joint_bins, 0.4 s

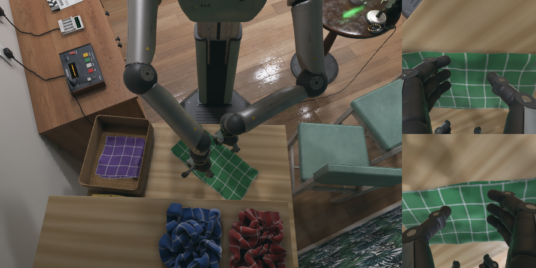R joints 79 5 -128 65 -50 5 -72, 558 -73 826, 1 0 -100, -67 -74 -1, 55, tips 0 -38 145, 23 36 147, 0 36 146, -23 36 146. L joints 57 16 -91 82 -74 -30 19, 444 40 825, 0 1 -100, 68 73 1, 56, tips 0 38 145, 23 -36 147, 0 -36 146, -23 -37 146. Torso joints 883. Base. Camera 873 -38 2008, -38 -3 -93, -2 100 -3

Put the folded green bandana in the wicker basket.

124 125 134 117 123 130 108 113 128 128 128 128 128 128 128 128 128 128 128 128 132 121 120 122 132 134 145 113 128 128 128 128 128 128 128 128 128 128 128 128 128 128 128 128
